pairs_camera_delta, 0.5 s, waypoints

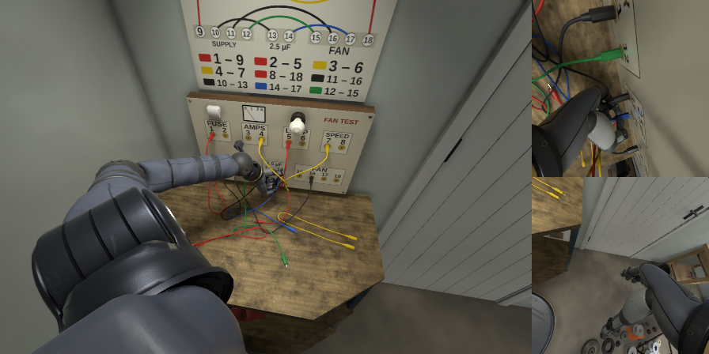R 361 414 390, -7 79 62, 68 -42 60, 96, tips 15 -12 123, 21 106 124, 4 106 125, -13 107 122, -28 104 102. L 57 7 877, 88 -4 47, 34 -62 -70, 0, tips 17 -36 106, 18 -57 108, 7 -45 63, -10 -43 56, -22 -42 51. Base. Head 49 46. Camera 728, 0 -70 -72

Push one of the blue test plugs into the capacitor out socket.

R: position x=+0 y=+0 z=+0 thumb thumb_x=+0 thumb_y=+0 thumb_z=+0 ring ring_x=+0 ring_y=+0 ring_z=+0 | L: position x=+3 y=-15 z=+13 rotation rx=+1.8 ry=-2.9 rz=-3.3 grip=-1 thumb thumb_x=+4 thumb_y=-23 thumb_z=-15 index index_x=+5 index_y=+21 index_z=-15 middle middle_x=+0 middle_y=+0 middle_z=+0 ring ring_x=+0 ring_y=+0 ring_z=+0 little little_x=+0 little_y=+0 little_z=+0 | base forward=+0 left=+0 turn_left=+0.0 | head pan=-0.1 tilt=+0.0
